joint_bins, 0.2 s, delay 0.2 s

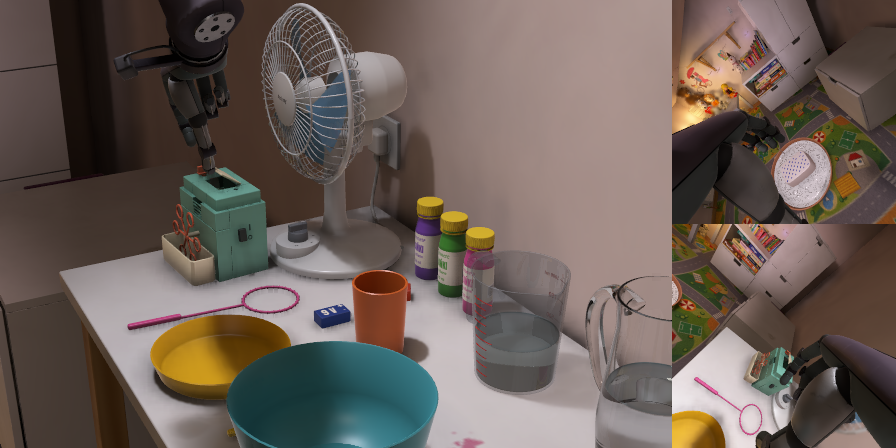R joints 49 -2 -5 106 36 30 -85, 368 -628 1000, 10 -17 -98, 99 -7 11, 40, tips 15 1 140, 15 76 140, 7 35 79, -9 32 69, -22 32 62. L joints -82 51 -62 95 12 34 25, 593 -54 1063, 0 0 -100, -100 0 0, 114, tips 15 24 137, 21 -109 141, 4 -109 141, -13 -110 136, -28 -111 118. Torso joints 500. Camera -800 -230 1421, 82 -41 -40, -45 -89 -2

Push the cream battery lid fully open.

118 146 132 116 126 105 134 89 128 120 128 127 138 129 128 128 130 128 128 130 128 128 130 128 128 128 128 128 128 128 255 128 128 128 128 128 128 128 128 128 128 128 128 128 128 128 128
